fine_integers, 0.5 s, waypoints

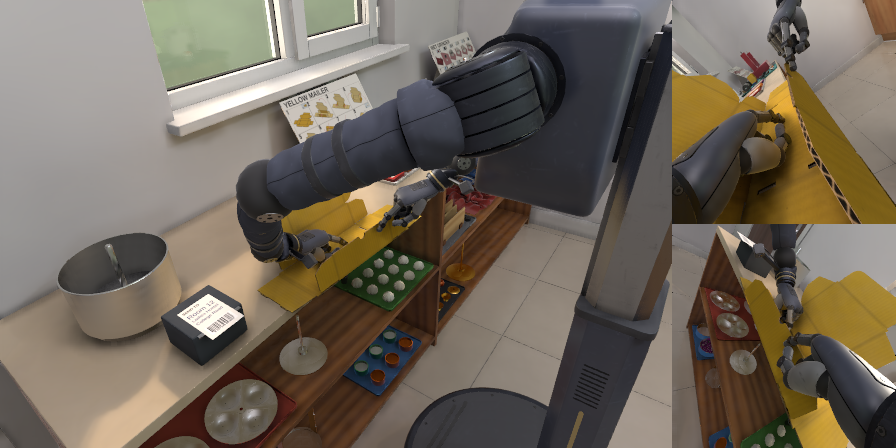R 377 -108 824, 17 17 -97, 67 70 24, 0, tips 33 79 95, 28 113 120, 6 40 64, -10 38 59, -22 37 55. L 501 51 766, -2 -37 -93, 2 93 -37, 0, tips 32 -77 95, 29 -111 121, 5 -40 64, -10 -37 59, -22 -37 54. Base. Camera -120 715 1433, 56 -64 -52, -78 -62 -8
37715,-10803,82435,11366,28093,3449,0,3278,7851,9487,2817,11261,12014,560,4020,6418,-976,3789,5851,-2224,3718,5463,50051,5136,76569,-361,-30684,5911,0,3242,-7704,9517,2868,-11081,12141,544,-4024,6396,-986,-3743,5901,-2202,-3734,5428,0,0,0

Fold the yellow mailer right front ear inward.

33185,-10592,79835,10645,28427,3480,0,3197,7860,9506,2853,10878,12137,558,4022,6410,-970,3795,5971,-2230,3730,5580,49823,5454,75264,-434,-30882,5407,0,3355,-7315,10004,2778,-9285,12539,626,-3944,6449,-1001,-3737,5923,-2125,-3795,5397,-3,-2,7
